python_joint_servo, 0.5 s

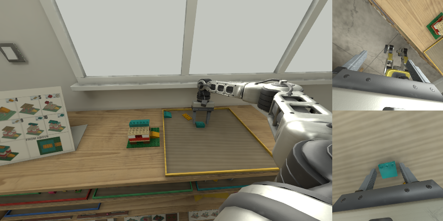R joints 80 68 -92 68 -81 91 34, 415 -481 37, -22 14 -97, 57 82 0, 64. L joints -12 141 44 101 144 -97 41, 338 221 397, 0 0 -100, 0 -100 0, 110. Torso joints 386. Base. Head -33 35. Camera 114 -48 457, 69 -45 -57, -54 -84 0
right.servo_j([1.394, 1.187, -1.599, 1.187, -1.415, 1.589, 0.591])
right.gripper.move(0.064)
left.servo_j([-0.214, 2.467, 0.769, 1.754, 2.508, -1.698, 0.712])
left.gripper.move(0.110)
torso.move(0.386)
base.move(0.000, 0.000, 0.000)
head.move(-0.576, 0.610)

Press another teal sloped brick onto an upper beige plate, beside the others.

right.servo_j([1.372, 1.178, -1.604, 1.173, -1.412, 1.563, 0.582])
